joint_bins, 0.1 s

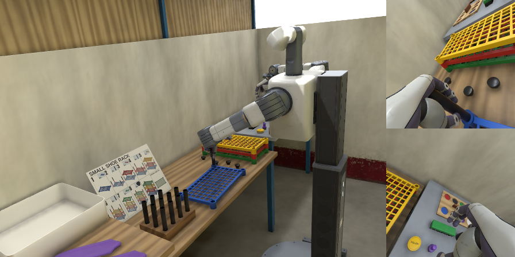R joints 13 95 -17 79 96 -51 -1, 496 -659 372, 0 0 -100, 98 -20 0, 60, tips 15 9 124, 24 84 125, 6 84 125, -10 40 66, -21 39 60. L joints 62 4 -95 61 41 -28 35, 609 -136 99, 12 -12 -99, -69 71 -17, 16, tips 15 -29 124, 24 -60 125, 6 -60 125, -10 -40 65, -21 -39 59. Torso joints 707. Base. Camera -390 1325 848, 59 -75 -30, -80 -59 -10

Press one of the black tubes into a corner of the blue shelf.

128 128 128 128 128 128 128 159 128 128 128 128 128 128 128 128 128 128 128 128 128 128 128 128 128 128 128 128 128 128 1 128 130 129 128 128 128 127 127 128 128 128 128 128 128 127 128 128 128 128
